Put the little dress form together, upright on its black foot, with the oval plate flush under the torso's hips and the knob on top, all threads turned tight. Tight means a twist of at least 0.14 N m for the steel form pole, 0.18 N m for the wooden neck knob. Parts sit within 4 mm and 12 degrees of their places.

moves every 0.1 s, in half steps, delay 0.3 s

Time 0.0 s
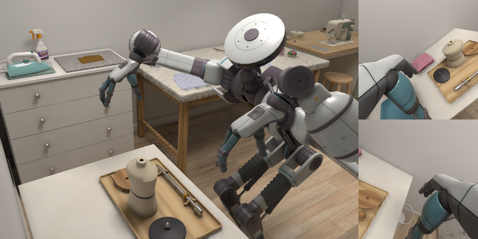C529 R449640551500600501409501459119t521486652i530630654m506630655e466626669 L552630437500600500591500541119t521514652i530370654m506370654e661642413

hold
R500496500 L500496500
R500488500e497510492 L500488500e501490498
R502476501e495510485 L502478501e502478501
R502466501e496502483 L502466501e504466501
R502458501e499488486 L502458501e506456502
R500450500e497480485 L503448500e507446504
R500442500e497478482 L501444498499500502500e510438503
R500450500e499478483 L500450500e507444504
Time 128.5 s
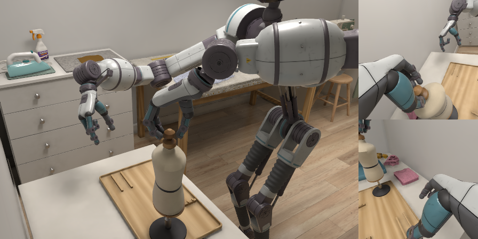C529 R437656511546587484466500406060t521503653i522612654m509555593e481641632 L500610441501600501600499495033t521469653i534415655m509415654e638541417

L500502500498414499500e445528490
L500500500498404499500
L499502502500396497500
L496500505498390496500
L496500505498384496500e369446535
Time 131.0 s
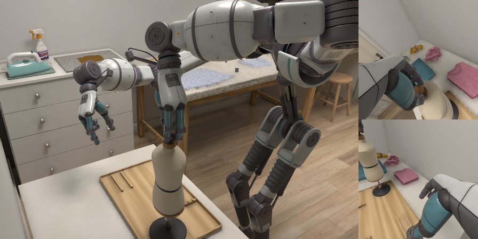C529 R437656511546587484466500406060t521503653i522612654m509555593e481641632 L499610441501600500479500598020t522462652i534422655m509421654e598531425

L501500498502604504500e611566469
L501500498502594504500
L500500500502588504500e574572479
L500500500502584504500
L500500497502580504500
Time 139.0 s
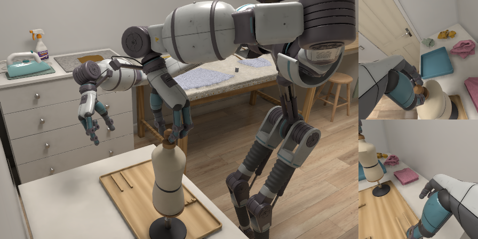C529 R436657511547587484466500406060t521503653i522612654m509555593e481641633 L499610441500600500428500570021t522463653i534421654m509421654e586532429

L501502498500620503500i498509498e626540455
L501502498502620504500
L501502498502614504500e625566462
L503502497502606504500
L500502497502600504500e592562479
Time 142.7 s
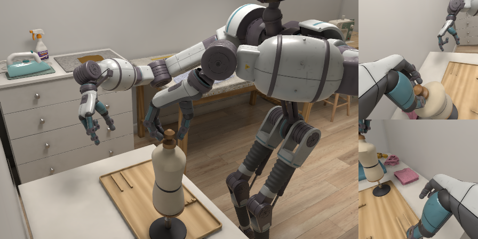C529 R437656511546587484466500406060t521503653i522612654m509555593e481641633 L500610441501600500600499493033t521468653i534414654m509416655e637560412

Lm500501500
Li500505500
Lt500497499i500502499m500503499
L500502500500520500500t501486497i499507498m500508497
L500504500500550500500t502477493i498511496m500512495
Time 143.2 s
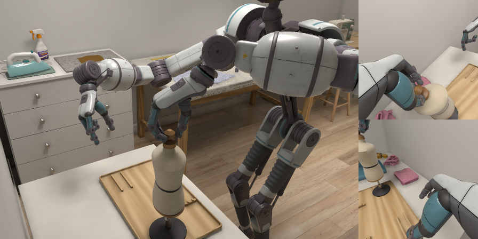C529 R437656511546587484466500406060t521503653i522612654m509555593e481641633 L499610441499600500597500524025t521466654i534420655m509421655e637560412

L500504497500570500500t503475492i498512496m499512495
L500504497500576500500t503474492i498513496m499513495
L500506497500578500500t503472490i498514495m499515494
L497506497502580501500t503467488i497517494m499517493e470506495
L497506497502580501500
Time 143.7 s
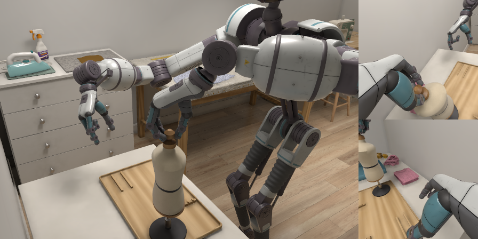C529 R437656511546587484466500406060t521503653i522612654m509555593e481641633 L499611441500600500600500496020t521463653i534423654m509423654e637562411

L497506497500584500500
L498506499498590499500e423504500
L496506499500588500500
L496506499501558498500
L498504499
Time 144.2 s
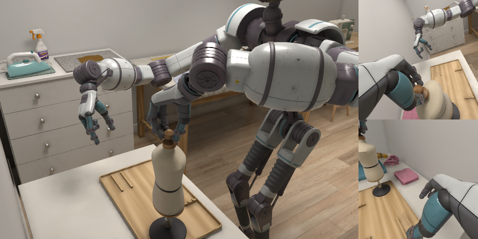C529 R437656511546587484466500406060t521503653i522612654m509555593e481641633 L499611441499600500575500433019t521463653i533423654m508424654e629564411

hold
hold
hold
L498506499498506499500e490492502
L498506499498538499500e461494506
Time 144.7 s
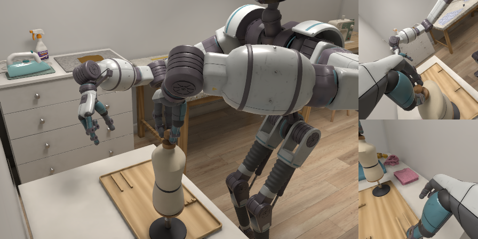C529 R437656511546587484466500406060t521503653i522612654m509555593e481642633 L499611440500600500541501409019t522463653i533423654m507424654e618565411

L497506500500570500500
L497508500500590500500e405500516
L496508502498594499500t501467488i498517494e402492522
L497508503497596497500e404492526
L499508502497590497500e414492526
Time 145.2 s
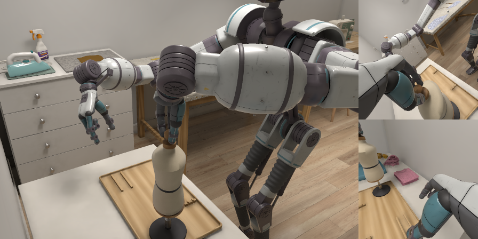C529 R437656511546587484466500406060t521503653i522612654m509555593e481641633 L499611441499600500519501402019t522463653i533422654m507424654e611564412

L499506502497560497500
Lt497467487m501514493
hold
hold
Lt494468488m500513494
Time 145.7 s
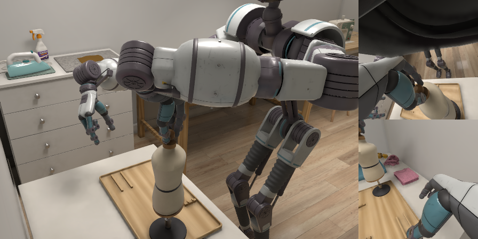C529 R436656511546587484466500406060t521503653i522612654m509555593e481641633 L498611441499600501449500414018t526463653i534422654m507426654e592562417

L500506500500516500500
L502508501500544500500t493468487
L502508501498566499500e457484519
L499508502498552499500e466472518
L500506500498526499500t492468487
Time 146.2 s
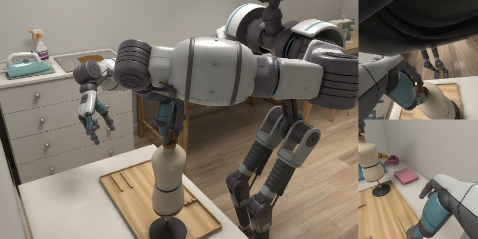C529 R437656511546587484466500406060t521503653i522612654m509555593e481641633 L498611441499600500445500416018t526463653i534422654m508426654e590562418

hold
Lt490468487
L500506500498502499500
L502506501498514499500e492484506
L502506501497542500500t489468487e485442521
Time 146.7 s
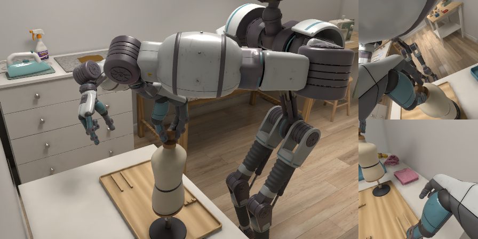C529 R436656511546587484466500406060t521503653i522612654m509555593e481641633 L498611441499600501422500438018t527462653i534422654m508426654e585559420

L502506501497556500500e477422530
L502506501498542499500
Lt487468487m500511494
hold
hold
